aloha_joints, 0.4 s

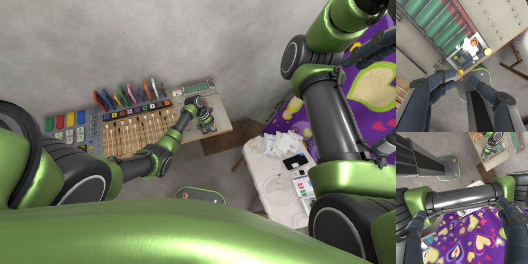R joints -3 76 130 -2 114 2, 271 -207 1622, 0 0 -100, 100 0 0, 126, tips 0 -75 146, 12 74 147, -12 74 147. L joints -14 16 67 40 -87 81, 514 37 914, -1 -1 -100, -33 -94 1, 20, tips 0 19 146, 12 -18 147, -12 -18 147. Torso joints 832. Base. Head 10 66. Camera 94 10 1814, 40 7 -91, 17 -99 0
[-0.248, 0.271, 1.161, 0.703, -1.525, 1.414, 0.16, 0.000, 0.019, 0.146, 0.012, -0.018, 0.147, -0.012, -0.018, 0.147, -0.056, 1.332, 2.263, -0.039, 1.992, 0.027, 1.00, 0.000, -0.075, 0.146, 0.012, 0.074, 0.147, -0.012, 0.074, 0.147, 0.832, 0.000, 0.000, 0.000, 0.170, 1.149]

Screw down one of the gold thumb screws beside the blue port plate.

[-0.249, 0.231, 1.213, 0.721, -1.411, 1.562, 0.11, 0.000, 0.015, 0.144, 0.012, -0.014, 0.146, -0.012, -0.015, 0.145, -0.056, 1.333, 2.263, -0.039, 1.991, 0.027, 1.00, 0.000, -0.075, 0.146, 0.012, 0.074, 0.147, -0.012, 0.074, 0.147, 0.832, 0.000, 0.000, -0.001, 0.168, 1.147]
